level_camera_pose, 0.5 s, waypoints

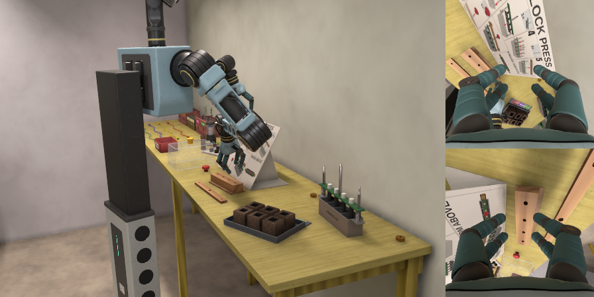R 21 510 1735, 10 94 32, -83 25 -49, 42, tips 18 -29 131, 19 29 131, -19 29 131, -19 -29 131. L 83 300 1849, 35 93 9, 94 -34 -7, 42, tips 18 29 131, 19 -29 131, -19 -29 131, -19 29 131. Base. Camera 622, -1 24 97, 100 4 0
R505627684510594532417525451042t500500500i500500500m500500500r500500500 L521575712535593509594466493042t500500500i500500500m500500500r500500500 B500500500

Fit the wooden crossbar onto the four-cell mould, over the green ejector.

R480642681500600500410500457040t500501500i500499500 Li500501500m500501500
